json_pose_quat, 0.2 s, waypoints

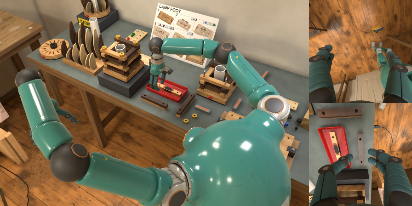R 562 -77 166, -1 -1 -100, -40 92 0, 36, tips 0 -27 145, 12 26 147, -12 26 146. L 401 458 358, 0 -1 -100, 0 -100 1, 126, tips 0 75 145, 12 -74 147, -12 -74 147. Base. Camera -316 449 1112, 60 -34 -73, -53 -84 -5
{"right": {"position": [0.562, -0.077, 0.166], "rotation": [0.006, 0.206, -0.979, 0.004], "gripper": 0.036, "thumb": [0.000, -0.027, 0.145], "index": [0.012, 0.026, 0.147], "middle": [-0.012, 0.026, 0.146]}, "left": {"position": [0.401, 0.458, 0.358], "rotation": [0.003, 1.000, 0.001, 0.002], "gripper": 0.126, "thumb": [0.000, 0.075, 0.145], "index": [0.012, -0.074, 0.147], "middle": [-0.012, -0.074, 0.147]}, "base": [0.000, 0.000, 0.000]}

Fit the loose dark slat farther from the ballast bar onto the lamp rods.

{"right": {"position": [0.562, -0.077, 0.117], "rotation": [0.003, 0.206, -0.979, 0.003]}, "left": {"position": [0.401, 0.457, 0.358]}}
